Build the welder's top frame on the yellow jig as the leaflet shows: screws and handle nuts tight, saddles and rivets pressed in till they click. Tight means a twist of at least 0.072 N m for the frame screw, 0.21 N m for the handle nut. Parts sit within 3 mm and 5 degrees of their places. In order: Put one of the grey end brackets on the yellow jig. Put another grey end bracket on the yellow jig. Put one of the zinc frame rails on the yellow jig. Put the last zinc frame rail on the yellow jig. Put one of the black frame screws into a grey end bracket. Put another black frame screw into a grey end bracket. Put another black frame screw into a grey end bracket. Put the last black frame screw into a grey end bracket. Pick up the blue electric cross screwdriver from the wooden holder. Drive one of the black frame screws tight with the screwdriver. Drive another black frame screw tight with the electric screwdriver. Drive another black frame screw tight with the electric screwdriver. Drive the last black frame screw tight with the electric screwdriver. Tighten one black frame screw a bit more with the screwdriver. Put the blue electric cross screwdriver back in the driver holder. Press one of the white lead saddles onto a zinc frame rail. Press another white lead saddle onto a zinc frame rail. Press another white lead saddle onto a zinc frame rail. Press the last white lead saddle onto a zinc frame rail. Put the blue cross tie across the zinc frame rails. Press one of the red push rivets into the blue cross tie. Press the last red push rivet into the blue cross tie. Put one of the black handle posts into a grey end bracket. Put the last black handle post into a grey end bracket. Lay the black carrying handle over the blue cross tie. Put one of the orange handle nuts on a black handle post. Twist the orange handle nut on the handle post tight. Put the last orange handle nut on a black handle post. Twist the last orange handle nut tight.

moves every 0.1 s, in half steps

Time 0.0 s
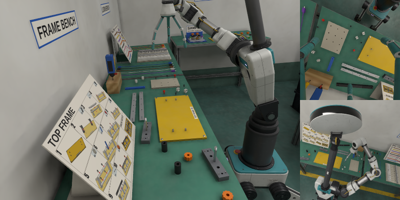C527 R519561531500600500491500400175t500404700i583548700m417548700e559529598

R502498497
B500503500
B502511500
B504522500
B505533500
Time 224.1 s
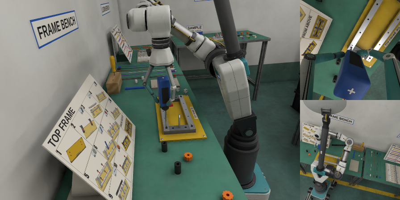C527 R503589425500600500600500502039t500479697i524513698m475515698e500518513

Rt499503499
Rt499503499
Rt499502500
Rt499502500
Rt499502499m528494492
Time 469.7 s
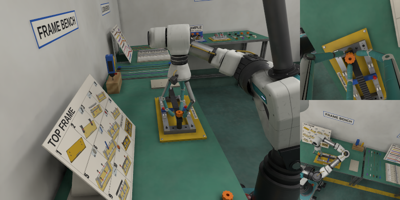C527 R518604423500600500428499570038t500474699i522513699m478513699e521551510

R501500498500372500500e501508506
R504498498500372500500e501506506
R504498498500370500500e502504504
R501498498500370500500e500508503
R501498498502370501500e505498506
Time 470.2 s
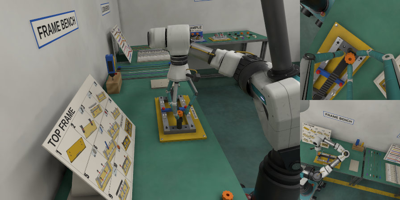C527 R519604423500600500403500478038t500474699i522513699m478513699e521551510

R502498497502370501500e501506506
R502498497500374500500
R502498497501392498500e492526501
R501498498501418498500
R503498500502452501500
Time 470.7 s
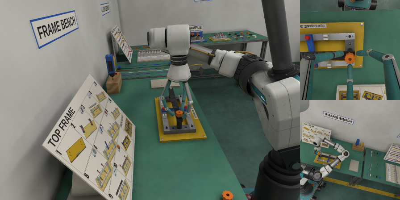C527 R519604424500600500455500411038t500474699i522513699m478513699e520554509

R504498498502478501500
hold
hold
R501498498500500500500
hold
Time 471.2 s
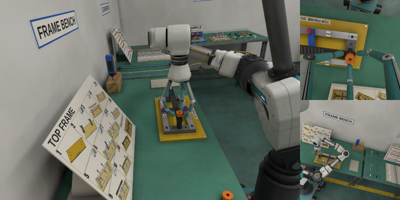C527 R519604424499600500464500407038t500474699i522513699m478513699e519554509

hold
Rt500501500i498499500m502499500
Rt500507500i493496500m507496500
Rt500511500i490494500m510495500
Rt500502500i500499500m501500500
Rt500502499i495497498m505497498
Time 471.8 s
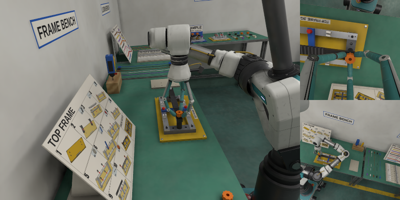C527 R519604424499600500464500407025t500482699i516510700m484510700e520554509

Rt500505498i491495496m510494496
hold
Rt500506498i491495497m510494497
Ri491495497
Ri490494497
Rm510494497
Rt500506499
R502498497500502500500m511494496
R501500498500514500500t500507498i490494497
R501500498500528500500
R501500498500540500500
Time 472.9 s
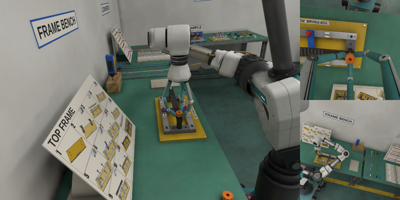C527 R519604424500600500457500410023t500482698i516508699m485510699e520554509

R502500497500552500500e510490510
R502500497500572500500t500503499i492498498m506494498
R501500498500590500500t500505499i490498498m507493498
R501500498500602500500t500504499i492499498m505494498e515478513
R501500498500608500500i491498498m507493498
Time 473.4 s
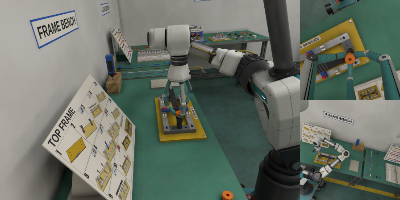C527 R519604423500600500415500447023t500482698i516508699m485509699e522550510

R501500498500610500500t500506498i490497497m508493497
R502500497500610503500i489496497m509492497e517474510
R504500498502608501500t500508498m510492496
R504500498500608500500e520470509
R501500498500608500500t500506499i491498497m508493497
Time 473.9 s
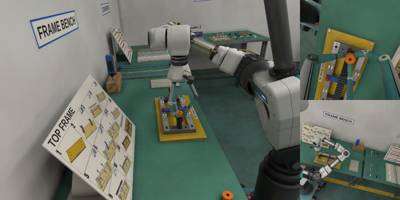C527 R518605423500600501404500528023t500483698i516509699m485510699e525543511

R501498498499610502500i489496497m509491497
R501498498499610502500t500507498m510491496e520474509
R503498500499610502500
R503498500500608500500m510492496
R502500497500608500500t500506498i491497497m508493497e519472504
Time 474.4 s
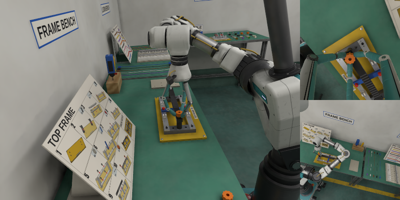C527 R518604424500600500457500590023t500482698i515508699m485509699e529536512

R501500498500608500500t500505499i492498498m506494498
R502498497500610500500i491497497m508493497
R502498497500610500500t500507498i490497497m509492497e522470501
R502498497500608500500i489496497m510492497
R502498497502608501500
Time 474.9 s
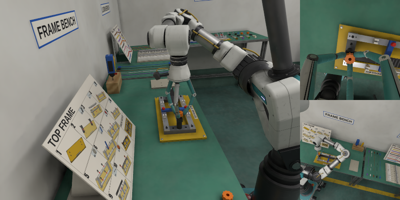C527 R518605424501600500539500592023t500482698i515509699m484509699e534529511

R502498497500608500500t500504499i493498498m506494498e523470499
R502500497499610502500
R501498498499610502500i492498497m507493497
R502498497500608500500t500505499i491497497
R502498497500608500500t500506498m508493496e511488498
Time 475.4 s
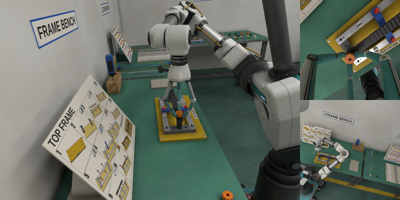C527 R518605425500600500595500532023t500482699i515509699m484509699e538522510

R502498497502608501500m508493497
R501498498500610500500t500507498i489496497m509492497e500504503
R501498498500610500500
R501498498500610500500e494512508
R502498497500608500500t500504499i493498498m506494497
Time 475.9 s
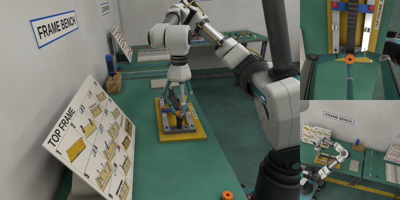C527 R519605425500600500591500459023t500482698i515509699m484509699e540520509

R502498497500608500500e494512505
R501498498500610500500
R501498498500606500500
R501498498500584500500
R502498497502560501500
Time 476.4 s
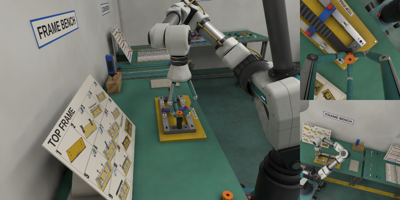C527 R519605424500600500531500405023t500481699i515509699m484509699e541518509

R501498498500538500500
R501498498500524500500
hold
R501498498500506500500
hold
